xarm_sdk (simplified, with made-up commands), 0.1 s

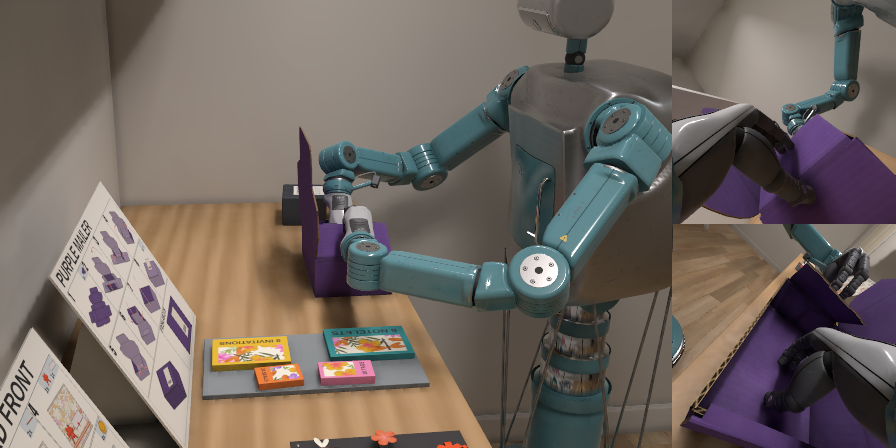R 498 -126 18, 0 0 -100, 17 98 0, 46, tips 15 16 124, 22 77 126, 4 78 126. L 504 16 116, 1 -81 -58, 3 58 -81, 55, tips 16 8 123, 21 -59 126, 4 -65 127. Base. Camera 763 1417 627, -15 -93 -32, -99 15 2
right.set_servo_cartesian([498.2, -126.2, 17.8, 179.8, -0.1, 170.0])
right.set_gripper_position(410)
right.move_thumb(14.8, 16.3, 124.1)
right.move_index(21.5, 77.3, 125.9)
right.move_middle(3.7, 77.9, 125.6)
left.set_servo_cartesian([503.8, 16.4, 115.5, -125.7, 1.9, 179.7])
left.set_gripper_position(486)
left.move_thumb(16.4, 7.9, 123.0)
left.move_index(21.3, -59.1, 126.2)
left.move_middle(3.8, -64.8, 126.8)
base.move(0.0, 0.0, 0.0)

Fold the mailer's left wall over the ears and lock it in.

right.set_servo_cartesian([497.0, -128.1, 9.4, 181.0, -0.4, 170.1])
right.set_gripper_position(419)
right.move_thumb(14.6, 16.3, 124.2)
right.move_index(20.4, 76.5, 125.8)
right.move_middle(3.6, 80.3, 126.1)
left.set_servo_cartesian([504.1, 8.6, 102.3, -133.9, 6.2, 179.5])
left.set_gripper_position(418)
left.move_thumb(16.0, 6.5, 124.0)
left.move_index(21.3, -50.1, 123.6)
left.move_middle(3.8, -56.8, 125.2)
base.move(0.1, -0.2, 0.0)
